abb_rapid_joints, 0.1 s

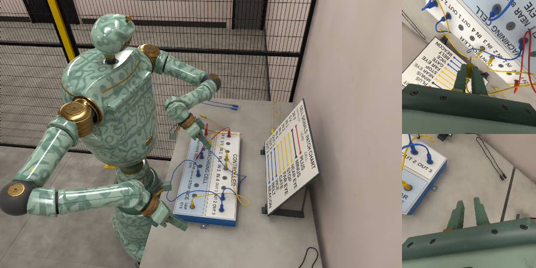R joints 81 83 -95 123 -144 45 -12, 479 -347 187, 68 18 -71, 66 -55 50, 22. L joints 75 13 -84 119 91 -142 9, 429 13 212, 62 6 -78, -52 77 -36, 12. Torso joints 408. Base. Camera 743 -767 1024, -30 68 -67, 92 38 -2
T_ROB_R: MoveAbsJ [80.8,83.0,-95.0,123.3,-144.4,44.7,-11.6], vmax, fine, tool0;
T_ROB_R: g_MoveTo 21.6;
T_ROB_L: MoveAbsJ [74.8,13.1,-83.6,119.4,91.0,-142.2,9.0], vmax, fine, tool0;
T_ROB_L: g_MoveTo 11.6;
Set_torso [408.1];
Set_base [0.0,0.0,0.0];

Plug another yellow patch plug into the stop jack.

T_ROB_R: MoveAbsJ [80.8,83.0,-95.1,123.2,-144.4,44.5,-11.5], vmax, fine, tool0;
T_ROB_L: MoveAbsJ [78.0,7.3,-88.6,117.0,88.9,-140.5,-1.1], vmax, fine, tool0;
T_ROB_L: g_MoveTo 0.0;
Set_base [0.0,0.2,0.0];
